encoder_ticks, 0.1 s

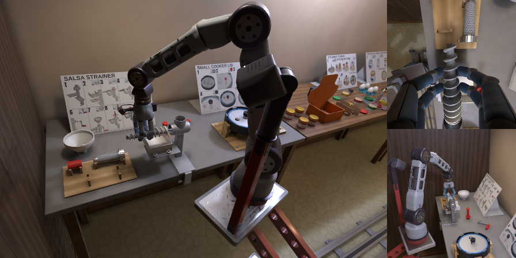R joints -33 14 114 1 51 47, 663 252 174, 0 1 -100, 97 -26 0, 23, tips 18 -20 145, 18 19 145, -18 21 146, -18 -22 146. Torso joints 429. Base. Camera 13 639 734, 57 -59 -57, -67 -74 10
1676,2211,3351,2054,2626,2586,23,18,-20,145,18,19,145,-18,21,146,-18,-22,146,429,0,0,2048

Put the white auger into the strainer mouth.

1677,2210,3351,2050,2629,2588,8,18,-7,140,18,-1,137,-18,-3,136,-18,3,136,429,0,0,2048
